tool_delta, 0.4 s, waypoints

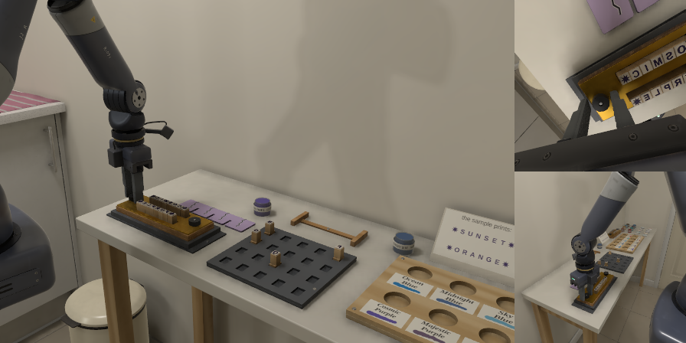R -271 447 1020, 1 100 0, 64 0 -77, 33. Camera 493, 0 36 93, 100 -1 0

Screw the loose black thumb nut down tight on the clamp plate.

R500500499500500398500
